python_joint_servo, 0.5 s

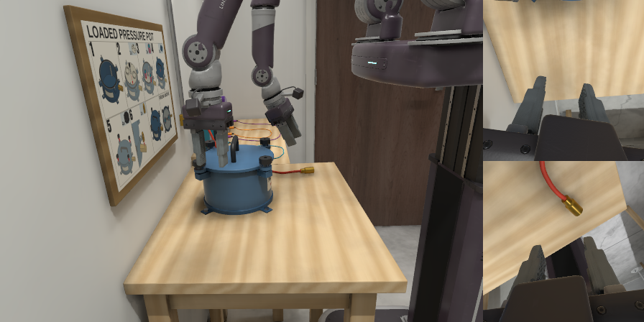R joints -2 48 35 93 2 28 25, 301 -179 958, -42 0 -91, -38 -91 17, 49. L joints -3 49 22 78 0 30 -103, 512 162 1017, 1 0 -100, -96 29 -1, 43. Torso joints 914. Base. Camera 397 799 1243, 8 -94 -34, -100 -6 -7
right.servo_j([-0.027, 0.833, 0.613, 1.629, 0.029, 0.495, 0.431])
right.gripper.move(0.049)
left.servo_j([-0.061, 0.862, 0.391, 1.360, -0.003, 0.519, -1.804])
left.gripper.move(0.043)
torso.move(0.914)
base.move(0.000, 0.000, 0.000)

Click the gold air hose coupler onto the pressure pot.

right.servo_j([0.045, 1.106, 0.603, 1.447, -0.050, 0.594, 0.105])
left.servo_j([-0.061, 0.862, 0.390, 1.359, -0.003, 0.520, -1.804])
